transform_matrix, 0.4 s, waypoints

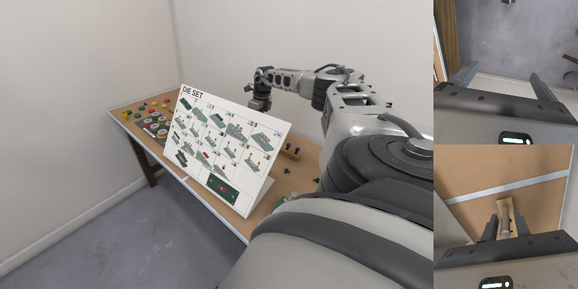R 405 -634 865, -1 0 -100, 1 -100 0, 34. L 450 187 1144, 0 0 -100, 0 100 0, 110. Base. Head -46 40. Camera 99 -61 1265, 53 -55 -64, -72 -70 0
right matrix: 1.000 0.006 -0.009 0.405 0.006 -1.000 0.001 -0.634 -0.009 -0.001 -1.000 0.865; gripper: 0.034
left matrix: -1.000 -0.002 0.001 0.450 -0.002 1.000 -0.001 0.187 -0.001 -0.001 -1.000 1.144; gripper: 0.110
base: 0.000 0.000 0.000
head: -0.800 0.700

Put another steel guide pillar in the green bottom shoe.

right matrix: 1.000 0.006 -0.008 0.405 0.006 -1.000 0.001 -0.634 -0.008 -0.001 -1.000 0.863; gripper: 0.000
left matrix: -1.000 -0.002 0.000 0.449 -0.002 1.000 -0.001 0.186 0.000 -0.001 -1.000 1.145
head: -0.799 0.700
